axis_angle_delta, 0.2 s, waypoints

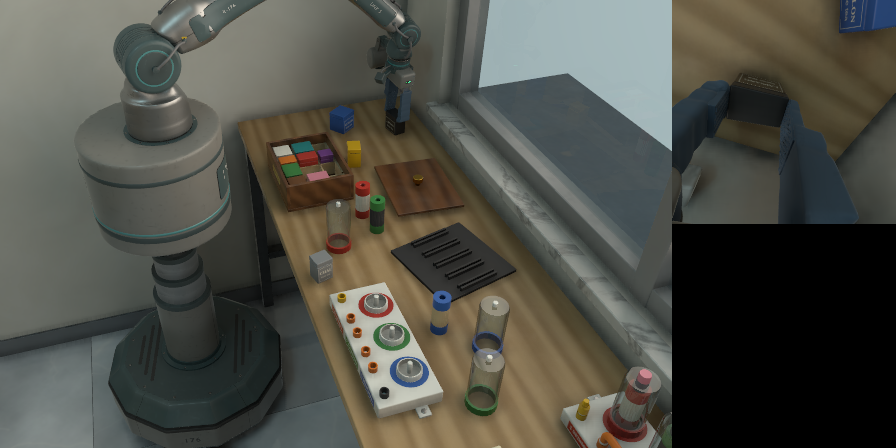R 641 296 63, -7 14 -99, -39 91 16, 54. Base. Camera 328 -1418 1000, 7 78 -62, 100 -10 -1

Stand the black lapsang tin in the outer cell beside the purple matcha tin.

position: -0.1 -0.1 2.9; rotation: 0.85 0.50 0.19 0.1; gripper: 4.4
base: 0.0 0.0 0.0
